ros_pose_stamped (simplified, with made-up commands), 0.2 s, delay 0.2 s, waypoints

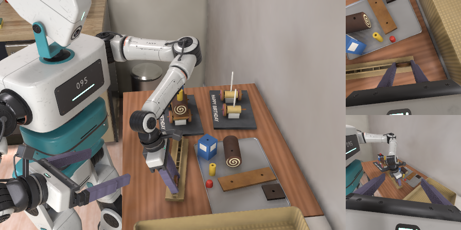R 400 -222 319, 21 91 -35, 98 -21 4, 128. L 443 32 45, 31 14 -94, 41 -91 0, 51. Base. Camera 846 -671 929, -40 69 -60, 87 49 -2
right_pose: {position: {x: 0.4002, y: -0.2217, z: 0.3192}, orientation: {x: -0.631, y: -0.524, z: -0.455, w: 0.346}}
right_gripper: {position: 0.1280}
left_pose: {position: {x: 0.4427, y: 0.0321, z: 0.0447}, orientation: {x: -0.963, y: -0.207, z: -0.168, w: 0.036}}
left_gripper: {position: 0.0506}
base: {forward: 0.0000, left: 0.0000, turn_left: 0.000}

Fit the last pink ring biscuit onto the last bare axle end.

right_pose: {position: {x: 0.3997, y: -0.2227, z: 0.3193}, orientation: {x: -0.631, y: -0.524, z: -0.455, w: 0.346}}
left_pose: {position: {x: 0.4427, y: 0.0321, z: 0.0537}, orientation: {x: -0.964, y: -0.208, z: -0.163, w: 0.035}}
left_gripper: {position: 0.0486}
